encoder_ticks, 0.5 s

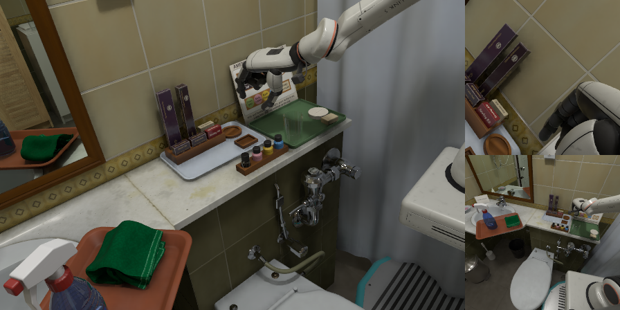R joints -19 -3 128 67 -13 -63, 638 170 121, 41 -3 -91, 89 24 39, 32, tips 21 29 176, 21 103 178, 9 62 106, -14 57 94, -30 55 85. Torso joints 390. Base. Camera -34 878 577, 63 -55 -55, -71 -69 -12
1828,2017,3503,2815,1900,1333,32,21,29,176,21,103,178,9,62,106,-14,57,94,-30,55,85,390,0,0,2048

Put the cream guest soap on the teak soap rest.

1963,1951,3526,2659,2185,1069,32,21,29,177,21,104,178,9,62,106,-14,57,94,-30,55,85,390,0,0,2048
